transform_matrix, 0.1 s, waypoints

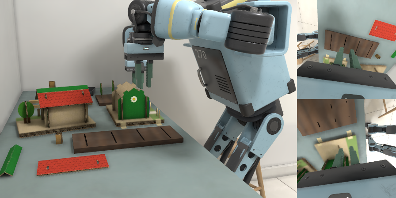R 363 -165 85, 0 1 -100, -100 0 0, 20. L 456 273 186, -1 0 -100, 100 1 -1, 20. Base. Camera 695 1144 361, -27 -93 -24, -96 28 1
right matrix: 0.001 -1.000 -0.004 0.363 -1.000 -0.001 0.008 -0.165 -0.008 0.004 -1.000 0.085; gripper: 0.020
left matrix: -0.006 1.000 -0.008 0.456 1.000 0.006 0.000 0.273 0.000 -0.008 -1.000 0.186; gripper: 0.020
base: 0.000 0.000 0.000

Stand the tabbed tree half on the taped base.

right matrix: 0.002 -1.000 -0.001 0.399 -1.000 -0.002 -0.008 -0.240 0.008 0.001 -1.000 0.104
left matrix: -0.009 1.000 0.003 0.456 1.000 0.009 0.000 0.273 0.000 0.003 -1.000 0.186
base: 0.000 -0.001 0.000
